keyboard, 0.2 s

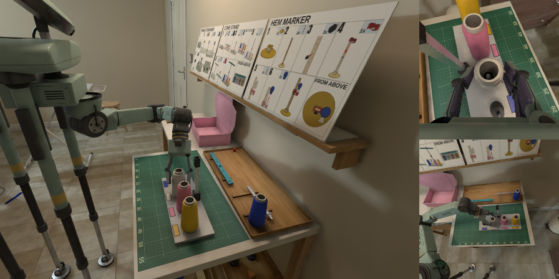R -95 465 622, 3 79 -61, -100 0 -5, 60. Base. Camera 549, 2 43 90, 100 -4 0

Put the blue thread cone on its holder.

> z2
